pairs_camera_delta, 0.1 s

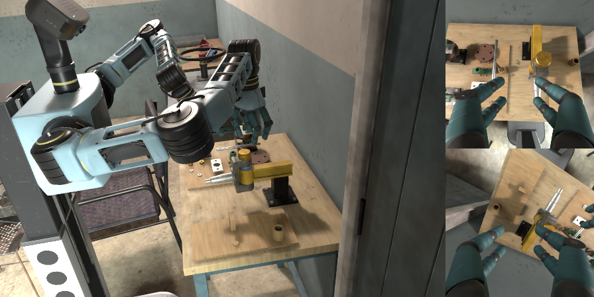R 80 -41 945, 12 87 48, -58 -33 75, 47, tips 19 -32 131, 19 31 131, -19 31 131, -19 -32 131. L -26 -52 1091, 55 70 46, 16 46 -87, 46, tips 18 31 131, 19 -31 131, -19 -31 131, -19 31 131. Base. Camera 715, -9 -88 -47

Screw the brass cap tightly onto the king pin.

done
